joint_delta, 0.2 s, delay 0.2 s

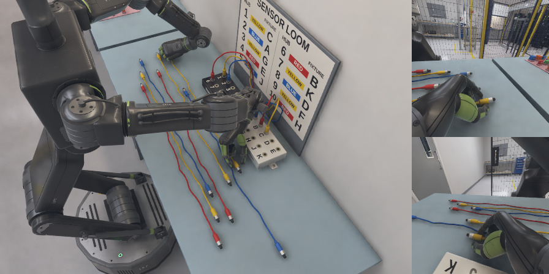R joints 84 16 -125 60 107 -112 -125, 429 -285 13, -6 -67 -74, -100 1 7, 11, tips 18 29 125, 15 66 126, 6 44 74, -10 40 66, -21 39 59. L joints 87 26 -131 63 103 -109 -132, 423 376 12, -7 68 -73, 100 2 -8, 10, tips 19 -29 124, 15 -66 126, 6 -43 74, -10 -40 66, -21 -39 60. Torso joints 438. Base. Camera 95 -758 896, 26 55 -79, 91 -42 0

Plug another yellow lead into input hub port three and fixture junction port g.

R497500499497501501496492t497506500i501492500m500499499r500500500l500501499 L497501500497501501495492t496495501i501510500m500500500r500500500l500500500 B500500500
